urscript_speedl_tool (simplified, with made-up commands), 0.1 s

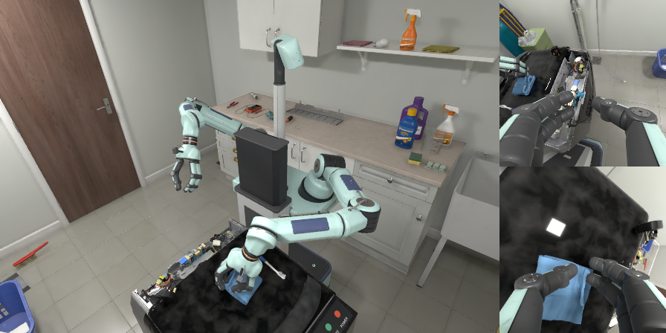R -117 847 584, -44 90 3, -85 -42 30, 16, tips 0 -20 176, 15 20 178, -15 17 178. L -317 680 937, -17 79 -59, -88 15 44, 30, tips 0 27 176, 15 -25 178, -15 -26 178. Camera 1869, -3 54 84, 100 6 0

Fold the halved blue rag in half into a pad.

right: speedl(in_tool([0.001, -0.014, -0.006, -0.05, -0.09, -0.27]), a=5)
right: rq_move(241)
right: set_thumb([0.000, 0.017, 0.000])
right: set_index([0.000, -0.012, 0.000])
right: set_middle([0.000, -0.013, 0.004])
left: speedl(in_tool([0.000, 0.000, 0.000, 0.00, 0.00, 0.00]), a=5)
left: rq_move(204)
left: set_thumb([0.000, 0.000, 0.000])
left: set_index([0.000, 0.000, 0.000])
left: set_middle([0.000, 0.000, 0.000])
